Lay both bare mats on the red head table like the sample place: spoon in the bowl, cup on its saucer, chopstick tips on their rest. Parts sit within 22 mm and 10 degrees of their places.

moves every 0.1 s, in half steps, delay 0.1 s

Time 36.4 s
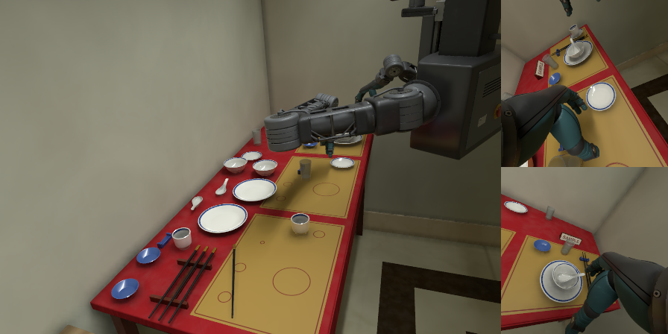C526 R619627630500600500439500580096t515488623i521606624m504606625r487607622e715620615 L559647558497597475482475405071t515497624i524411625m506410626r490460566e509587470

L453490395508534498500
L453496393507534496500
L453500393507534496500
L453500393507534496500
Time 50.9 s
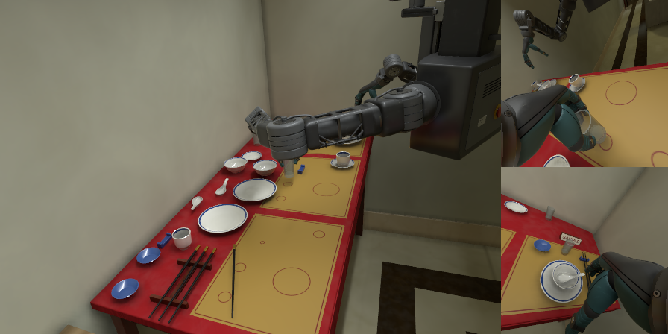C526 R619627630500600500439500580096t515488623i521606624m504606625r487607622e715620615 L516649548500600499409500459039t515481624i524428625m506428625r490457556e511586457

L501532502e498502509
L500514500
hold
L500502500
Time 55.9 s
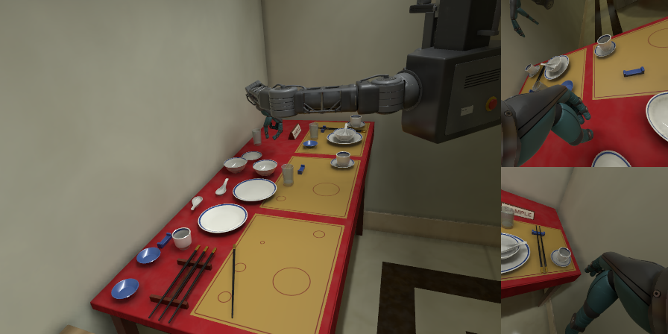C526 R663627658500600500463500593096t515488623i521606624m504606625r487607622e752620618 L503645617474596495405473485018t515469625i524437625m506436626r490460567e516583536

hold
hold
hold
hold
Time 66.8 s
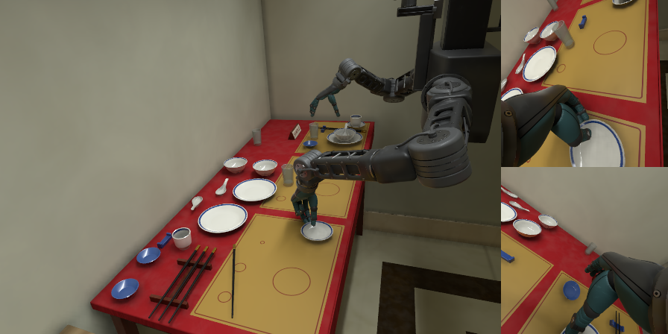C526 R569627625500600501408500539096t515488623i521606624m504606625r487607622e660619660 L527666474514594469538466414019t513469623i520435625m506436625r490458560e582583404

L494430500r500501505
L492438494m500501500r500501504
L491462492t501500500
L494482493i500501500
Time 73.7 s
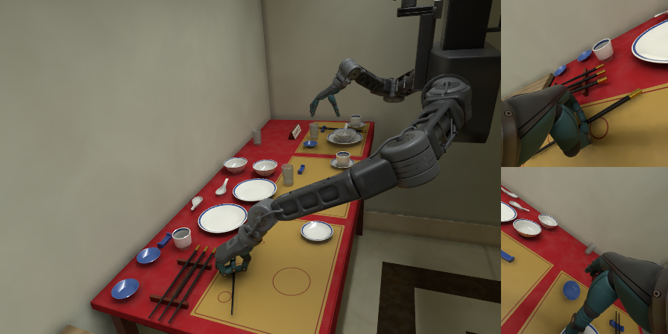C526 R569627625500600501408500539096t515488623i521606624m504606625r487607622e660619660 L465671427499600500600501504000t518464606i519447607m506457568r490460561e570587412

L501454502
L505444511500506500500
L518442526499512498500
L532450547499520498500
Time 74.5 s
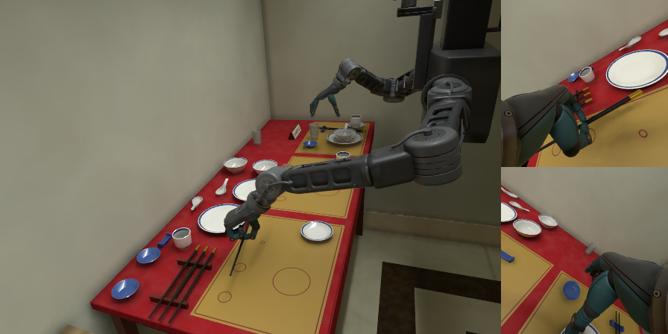C526 R569627625500600501408500539096t515488623i521606624m504606625r487607622e660619660 L475653442500600500598500482000t517464606i519447607m507457566r490459559e579583406

L556462586499536498500
L557464583500538500500
L557466583500538500500
L558472585500538500500
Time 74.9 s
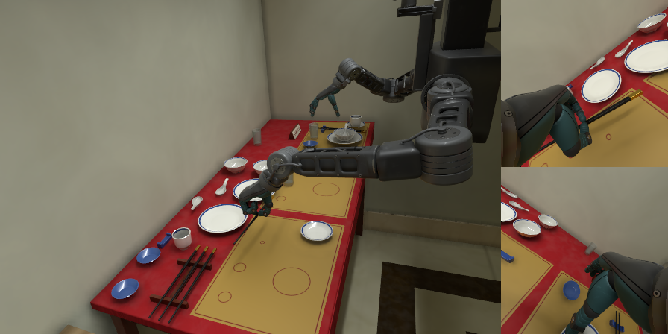C526 R569627625500600501408500539096t515488623i521606624m504606625r487607622e660619660 L486645459499600499591500458000t517464606i519447607m507457566r490459559e583582403

L556480588500536500500
L558488587500536500500
L560492587499538498500
L560496585499538498500
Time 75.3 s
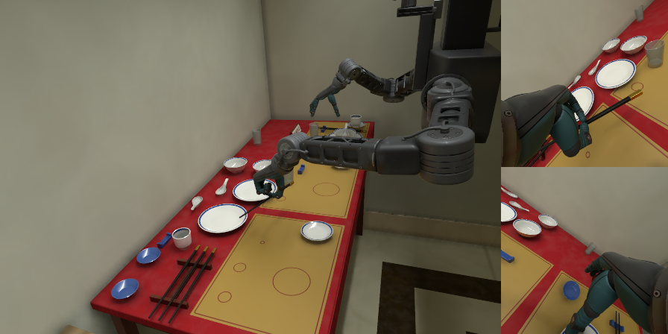C526 R569627625500600501408500539096t515488623i521606624m504606625r487607622e660619660 L498642476499600499577500437000t517464606i519447607m507457566r490459559e584581403

L558498585500538500500
L556500588500536500500
Re500498500 L558502587500536500500e470494519
L558502587500538500500
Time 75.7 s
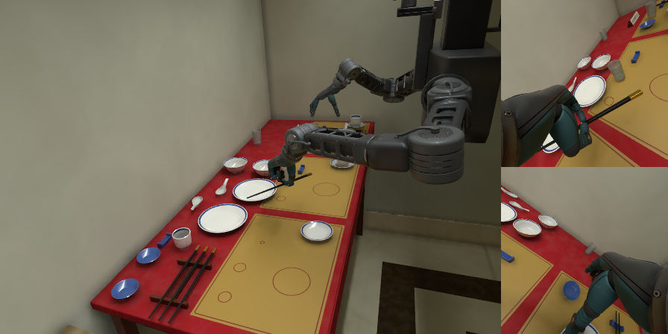C526 R569627625500600501408500539096t515488623i521606624m504606625r487607622e660619660 L509641493498600498558500419000t517464606i519447607m507457566r490459559e580582405

L558498585501538502500
L560502585500538500500
L558500585500538500500
L558500587500538500500
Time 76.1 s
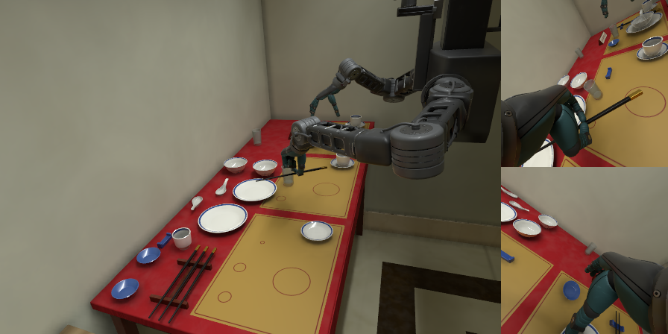C526 R569627625500600501408500539096t515488623i521606624m504606625r487607622e660619660 L519641509497600499538500408000t517464606i519447607m507457566r490459559e573581410

L558500587502536499500
L558500585502536499500
L558500585500538500500e447496555
L557502583500536500500i501504498m500499500r500499499e449496560
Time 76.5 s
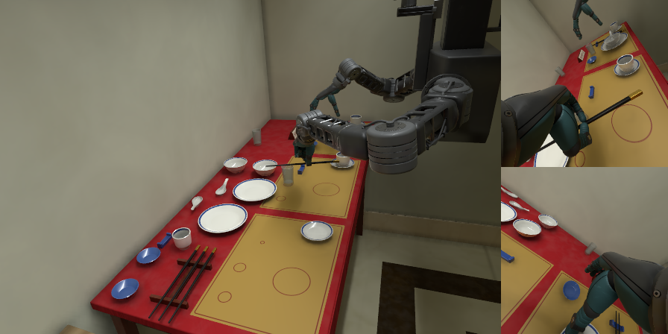C526 R569627625500600501408500539096t515488623i521606624m504606625r487607622e660619660 L531641526497600500514500401000t517464606i519447607m507457566r490459559e564582419

L554506578501534502500e453500561
L550518573501532502500e457510562
L546530568500530500500e460512563
L543542565502528499500e464516564
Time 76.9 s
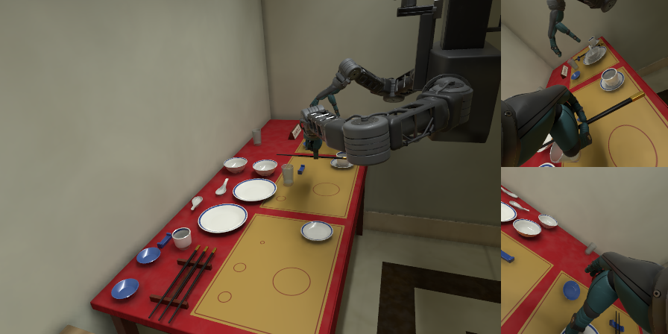C526 R569627625500600501408500539096t515488623i521606624m504606625r487607622e660619660 L543644544496600500487500401000t517464606i519447608m507456566r490458558e554582431

L540554559502526499500
L538564554501524502500
L535568548501522502500
L527558538500516500500
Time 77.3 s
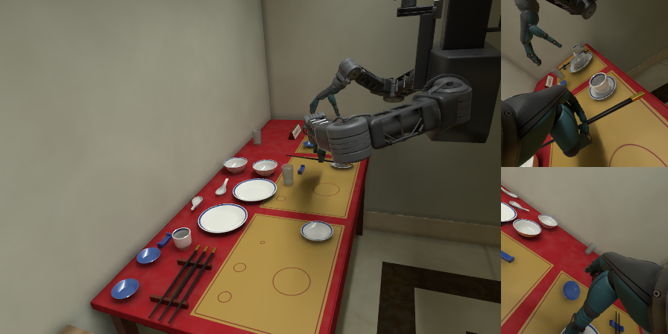C526 R569627625500600501408500539096t515488623i521606624m504606625r487607622e660619660 L550653554496600501471500404000t517464606i519447608m507456566r490458558e547586444

L518542526500510500500
L508522514500506500500
L504510505
L500502500
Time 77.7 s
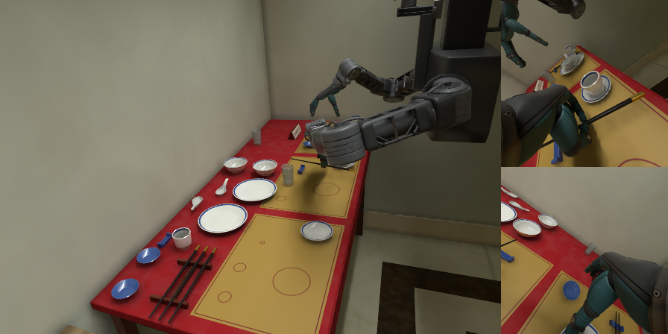C526 R569627625500600501408500539096t515488623i521606624m504606625r487607622e660619660 L555662560496600501463500407000t517464606i519447608m506456566r490458558e545591452

hold
hold
L498512501500496500500
L498524501500492500500
L498536501500492500500
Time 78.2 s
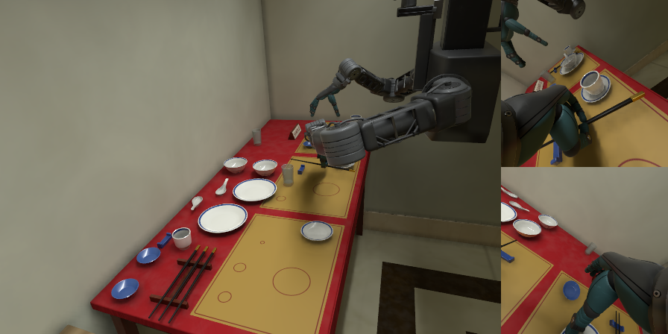C526 R569627625500600501408500539096t515488623i521606624m504606625r487607622e660619660 L554663560496600502463500407000t517464606i519447608m506456566r490458558e545592452

L498538501501494502500
L498532501
L500518500500498500500
L500506500e499496502
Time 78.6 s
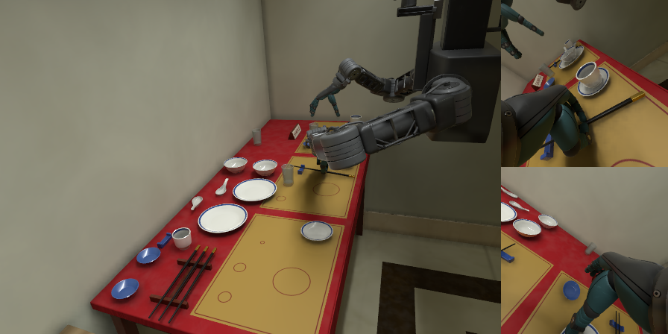C526 R569627625500600501408500539096t515488623i521606624m504606625r487607622e660619660 L554670560495600501467500405000t517464606i519447608m507456566r490458558e546595453

L500502500
hold
hold
hold
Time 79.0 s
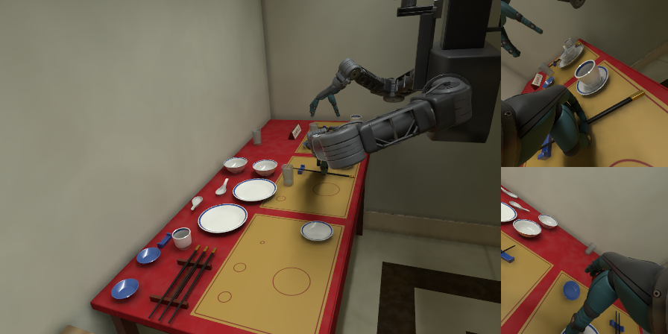C526 R569627625500600501408500539096t515488623i521606624m504606625r487607622e660619660 L554671560496600501468500405000t517464606i519447608m506456566r490458558e545594453

Lt500498500i500502499
Lt501500500i500501500
Lt500502500i500498500
Lt500505500i500495500
Lt500507500i499490500m500500502r500501502
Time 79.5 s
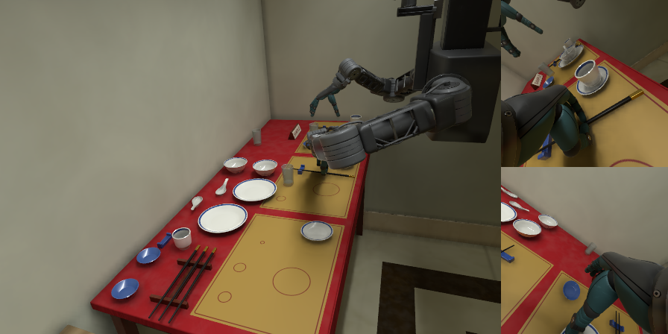C526 R569627625500600501408500539096t515488623i521606624m504606625r487607622e660619660 L554671560496600501468500405000t518466606i519446608m507456566r490458558e545594453

Lt500504500m500501505r500501505
Lt500500499i499495500m500500506r500501505
Lt500498500m500500505r500501505
L500494500m500500504
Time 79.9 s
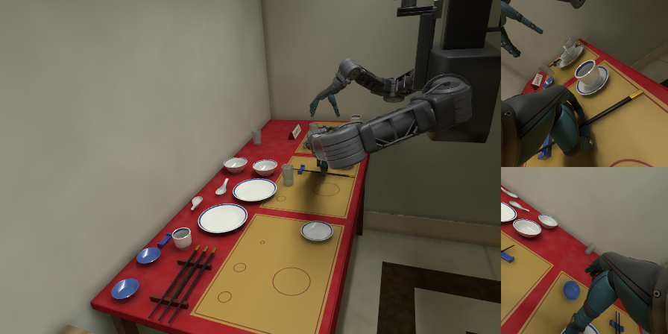C526 R569627625500600501408500539096t515488623i521606624m504606625r487607622e660619660 L554671560496600501468500405008t517470606i518437608m507456571r490459563e545594453

L500482500r500501503
L500464500
L500450500r500500501
L500452500
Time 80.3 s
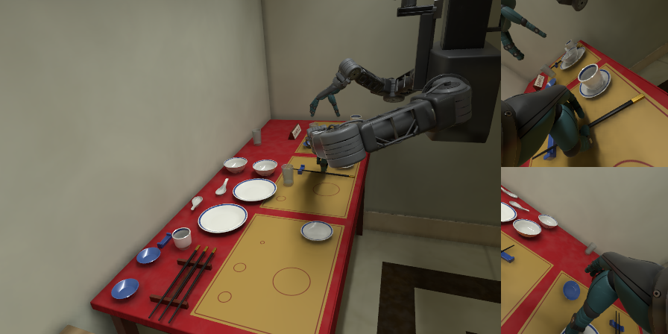C526 R569627625500600501408500539096t515488623i521606624m504606625r487607622e660619660 L554666560496600502468500405007t518469606i518437608m507457574r490460566e545593452

L500464500
L500480500
hold
hold
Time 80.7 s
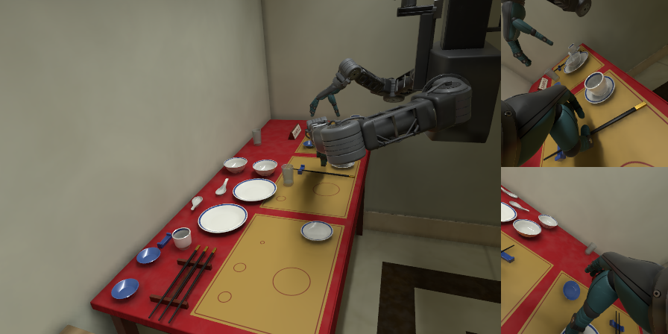C526 R569627625500600501408500539096t515488623i521606624m504606625r487607622e660619660 L554660560496600501468500405007t518469606i518437608m507457574r490460566e545590451

L500500500
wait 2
Lt500503504i499496506m499500504r500500501
Lt500514514i498483516m499498520r500502513
Lt502531518i498468517m498478542r498488541
Lt500534513i500466509m498445545r497456553
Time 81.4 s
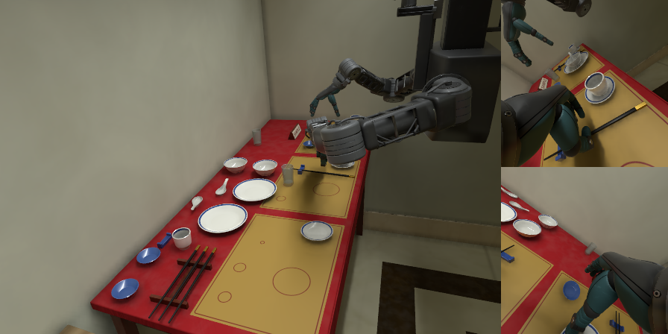C526 R569627625500600501408500539096t515488623i521606624m504606625r487607622e660619660 L554660560496600501468500405010t517470609i517435612m506457576r490460567e545590451

Lt498528503i505475500m498447529r497439541
Lt497515498m500463509r499450515
Lt497508498m500482500r501474501
Lr501487498
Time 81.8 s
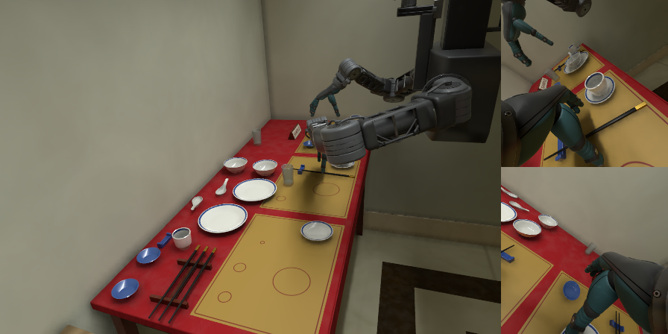C526 R569627625500600501408500539096t515488623i521606624m504606625r487607622e660619660 L554660560496600501468500405094t517509624i520396625m504403625r487406624e545590451

hold
Lm500498500r500496499
L498498499t500495502i500505501m500506500r500505499
L490490493498504501500t500488502i500512501m500512500r500512500
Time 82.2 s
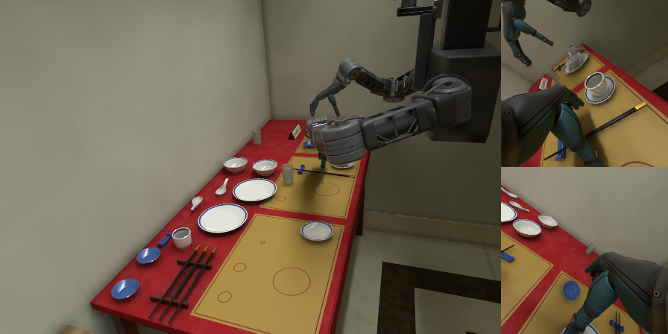C526 R569627625500600501408500539096t515488623i521606624m504606625r487607622e660619660 L554660560496600501468500405096t515513623i521396625m504394625r488394622e545590451

L479480483494510502500t500489501m500512500r500511500
L462464467490516503500t500488500i501507499m500512500r500512500
L448450457487522506500i501507499m500512500r500511500e501466489
L438440449483526507500i500510500m500512500r500511500
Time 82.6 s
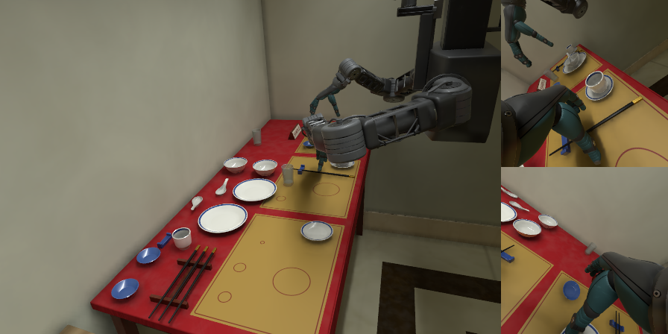C526 R569627625500600501408500539096t515488623i521606624m504606625r487607622e660619660 L550656557495600498462496407078t515501626i521408626m504407625r488407622e546588450

L435438446481528507500t500497498i500511500m500512500r500512500
L432444443481530507500t500490500i500511500m500512500r500512500
L431452441482530509500t500488500i500511500m500512500r500512500
L429464441482530511500t500488500i500512500m500512500r500512500
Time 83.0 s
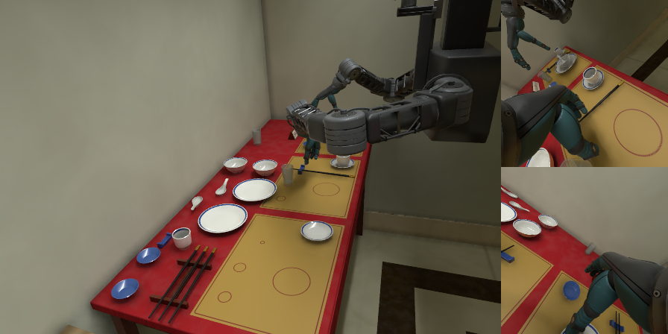C526 R569627625500600501408500539096t515488623i521606624m504606625r487607622e660619660 L537644546488599489446484417056t515493624i521421626m504423625r488422622e546581447

L429476439483530513500t500490500i500512500m500507500r500511500e501478498
L429488439483530513500t500490500i500507500m500505500r500506500e501480498
L430496437482530516500t500489500i500505500m500503500r500503500e501486498
L430502437484532517500t500499500i500503500m500502500e501490498
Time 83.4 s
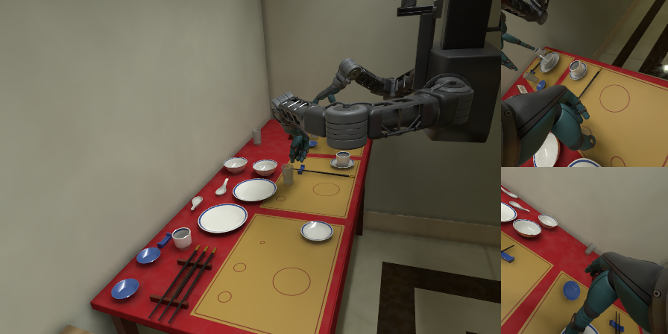C526 R569627625500600501408500539096t515488623i521606624m504606625r487607622e660619660 L522639533477595481432470433030t515479625i521435626m504434625r488435622e546577447

L428504437484532517500t500496499i500505499m500503500
L427508435486530516500t500499500i500501500m500501500
L427514435487530518500t500493499i500502499m500501499
L429524435489530520500t500496500i500498500m500499500
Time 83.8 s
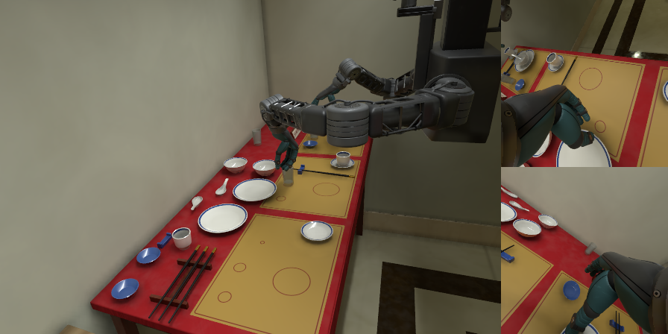C526 R569627625500600501408500539096t515488623i521606624m504606625r487607622e660619660 L507640521462590478424456452021t515473624i521439625m504437625r488436622e547576446

L430530437489530520500
L430538437491530519500e509502481
L432542438493530519500
L438540443495526518500
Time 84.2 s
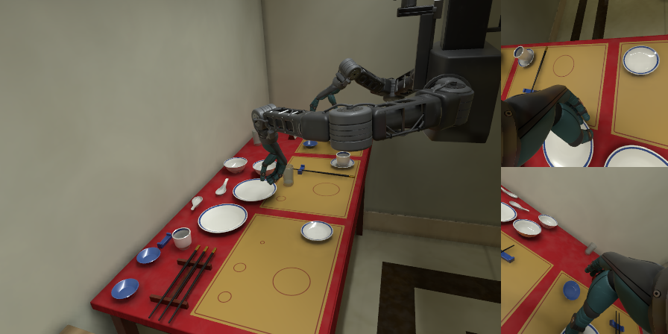C526 R569627625500600501408500539096t515488623i521606624m504606625r487607622e660619660 L493645508446582482423443472018t515470624i521437625m504436625r488436622e548578443

L448536450494522516500
L463524467497516511500
L477514479498512509500
L489506491
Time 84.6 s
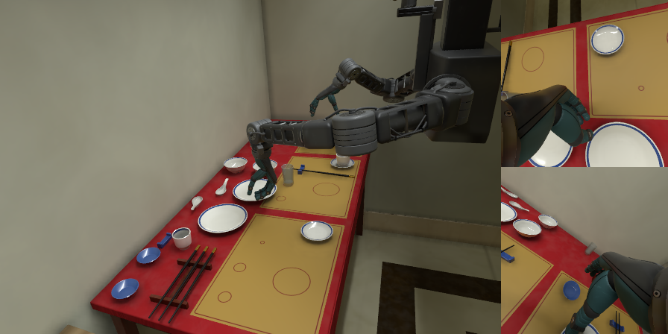C526 R569627625500600501408500539096t515488623i521606624m504606625r487607622e660619660 L482652498435575488426434486018t515470624i521437625m504436625r488436622e549580439

L497504497
hold
hold
L495514495
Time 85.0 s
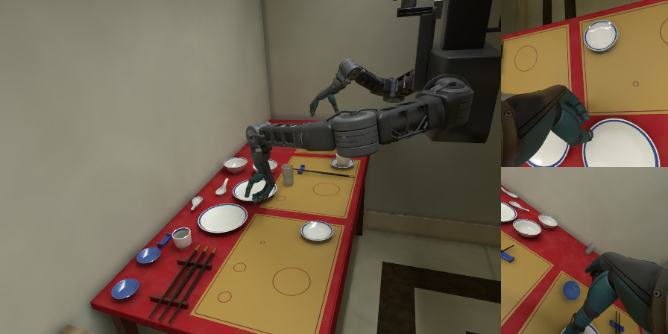C526 R569627625500600501408500539096t515488623i521606624m504606625r487607622e660619660 L480653497433574490427433488018t515470624i521437625m504436625r488436622e550580439

L489532491
L486554487
L487562491
L483554492
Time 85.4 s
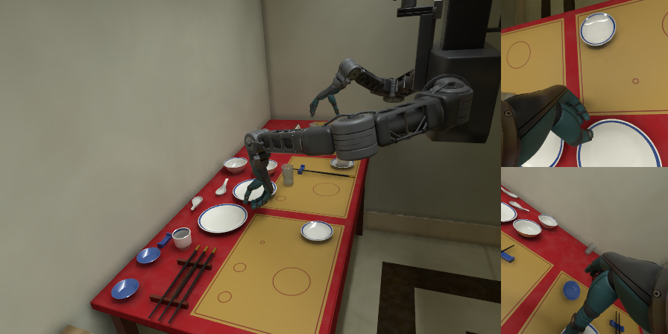C526 R569627625500600501408500539096t515488623i521606624m504606625r487607622e660619660 L478660495434574490427433488018t515470624i521437625m504436625r488436622e549582440

L477534494
L474514497
L479506498
L483502499
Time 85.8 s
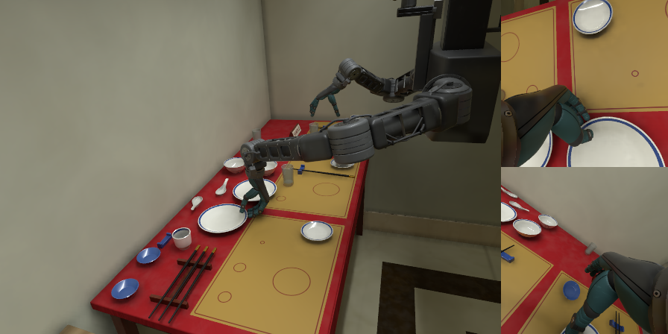C526 R569627625500600501408500539096t515488623i521606624m504606625r487607622e660619660 L474666494434574490427433488018t515469624i521437625m504437625r488436622e548586443

L487502498e496494509
hold
hold
hold
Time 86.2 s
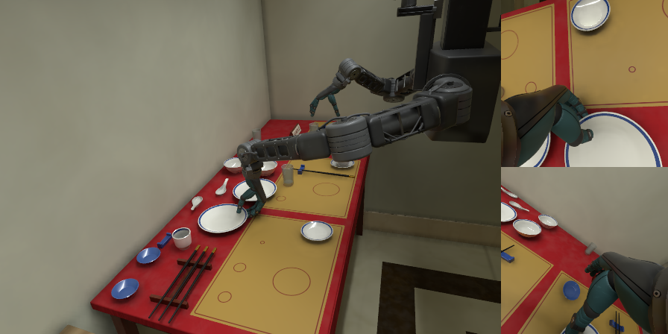C526 R569627625500600501408500539096t515488623i521606624m504606625r487607622e660619660 L471666494434574490427433488018t515469624i521437625m504437625r488436622e547585445

Lm500498501
hold
Lt500496500i500505500m500499500r500506500
hold
L499504498t500496500i500505500r500506500
Lt500496501i500499500r500506500
Lt500497500r500506499
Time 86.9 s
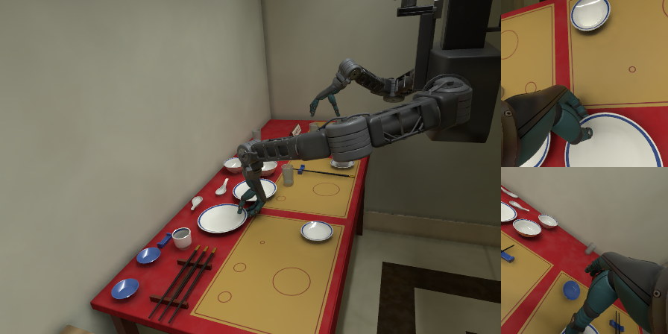C526 R569627625500600501408500539096t515488623i521606624m504606625r487607622e660619660 L472666494434574490427433488012t515466624i521440626m504438624r488441622e547586445

Lt500496500m500498501r500501499
Lt500494500
hold
Lt500495500
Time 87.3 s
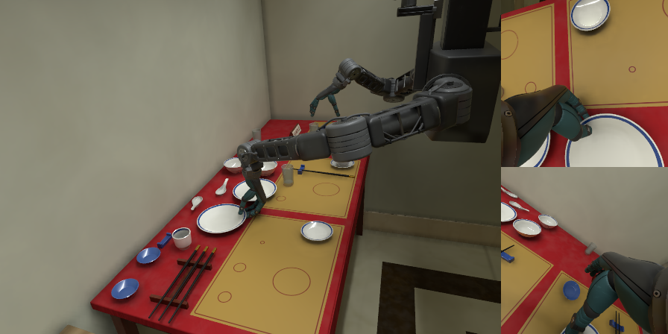C526 R569627625500600501408500539096t515488623i521606624m504606625r487607622e660619660 L471666494434574490427433488008t515461625i521438626m504439624r488443622e547586445

Lt500492497i499508498m500502500r500502499
Lt502480490i499515495m500506498r500503499
L500502500t504469482i499521492m501509497r500505498
Lt505468481i499520491m501508497r501505498
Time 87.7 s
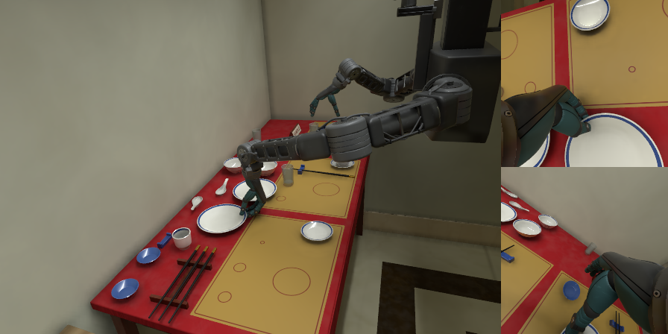C526 R569627625500600501408500539096t515488623i521606624m504606625r487607622e660619660 L471666494434574490427433489000t515456624i521442625m504440624r488443622e547586445

Lr501505498
L502502499m500508496
Li500520491
L500504500
